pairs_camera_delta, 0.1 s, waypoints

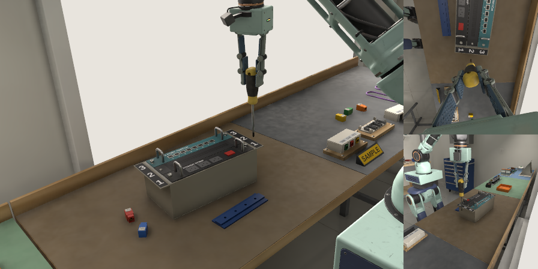R 134 -153 1120, 7 90 43, -82 -20 54, 31. Base. Camera 639, -6 -90 -44

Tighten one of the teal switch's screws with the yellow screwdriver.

position x=-5 y=-11 z=-5 rotation rx=-2.0 ry=-23.5 rz=-11.1 grip=-31
